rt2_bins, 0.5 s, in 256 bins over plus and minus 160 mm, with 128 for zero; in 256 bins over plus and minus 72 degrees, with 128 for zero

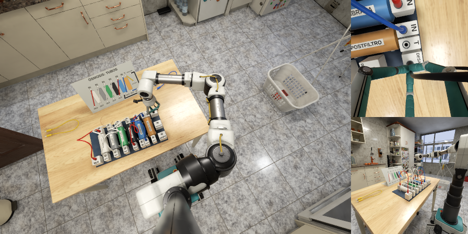R 511 -80 103, 1 0 -100, 70 -71 1, 0, tips 0 -5 196, 5 0 196, -6 5 197. Base. Camera 37 -30 1122, 33 -16 -93, -44 -90 0

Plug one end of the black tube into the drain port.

0 129 129 142 128 128 128 104 128 128 128 128 128 128 128 128 128 128 128 128
